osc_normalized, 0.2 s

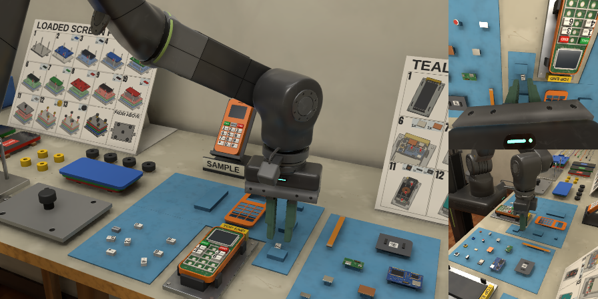R 471 -359 29, 0 0 -100, -12 99 0, 17. Camera -156 -531 454, 84 36 -40, 40 -92 1

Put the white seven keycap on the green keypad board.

[-0.001, 0.002, -0.049, 0.000, 0.000, 0.000, 0.69]
